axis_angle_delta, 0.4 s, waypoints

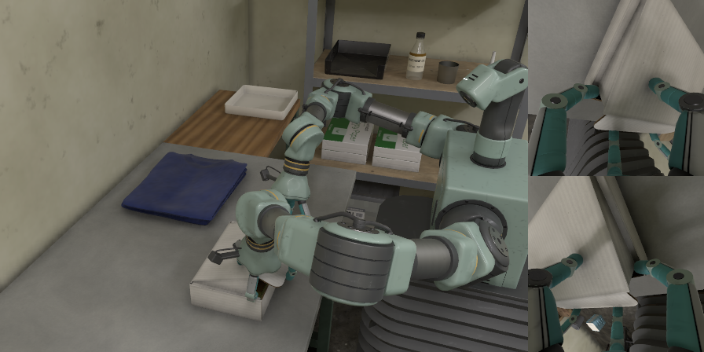R 435 54 936, 10 32 -94, -82 -51 -25, 92, tips 0 -60 146, 34 18 145, -54 35 147. L 430 231 936, 12 -32 -94, 86 -44 26, 90, tips 0 60 146, 32 -17 145, -52 -35 147. Base. Camera 170 1005 1657, 27 -82 -50, -95 -32 1

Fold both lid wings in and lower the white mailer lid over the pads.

right position: -1.4 -0.3 -2.4; rotation: -0.09 1.00 -0.01 6.1; gripper: 10.1; thumb: 0.0 0.4 0.1; index: 1.4 1.0 0.2; middle: 0.0 -0.4 0.0
left position: -1.5 0.1 -2.4; rotation: 0.05 1.00 -0.03 6.3; gripper: 9.8; thumb: 0.0 -0.3 0.0; index: 1.7 -1.1 0.1; middle: 0.1 0.5 0.0
base: 0.0 0.0 0.0
